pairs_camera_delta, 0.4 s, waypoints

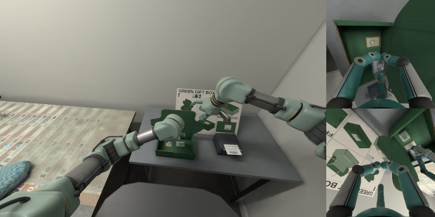R 208 40 643, -15 47 87, -98 4 -19, 46, tips 0 -8 147, 7 4 147, -66 39 146. L 42 153 675, 3 36 93, -44 -83 33, 38, tips 0 8 147, 7 -4 147, -55 -32 147. Base. Head 6 41. Camera 680, 0 -75 -66

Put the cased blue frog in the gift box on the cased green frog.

R: position x=+0 y=+0 z=+0 grip=+1 thumb thumb_x=+0 thumb_y=+1 thumb_z=+1 index index_x=-1 index_y=+0 index_z=+1 middle middle_x=+0 middle_y=+0 middle_z=+0 | L: position x=+37 y=+14 z=+13 rotation rx=+0.1 ry=+1.9 rz=+1.4 grip=-15 thumb thumb_x=+0 thumb_y=-2 thumb_z=-1 index index_x=-5 index_y=+1 index_z=-2 middle middle_x=+8 middle_y=+5 middle_z=+1 | base forward=+0 left=+0 turn_left=+0.0
